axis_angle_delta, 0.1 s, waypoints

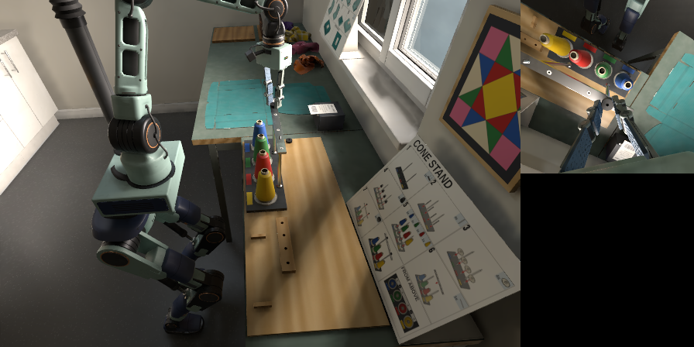R 435 185 250, 0 -1 -100, -69 72 0, 24. Base. Camera 352 -696 727, 2 74 -67, 100 -6 -3

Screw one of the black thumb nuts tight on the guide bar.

position: 0.1 0.0 0.0; rotation: 0.01 -0.02 -1.00 13.8; gripper: 2.3
base: 0.0 0.0 0.0
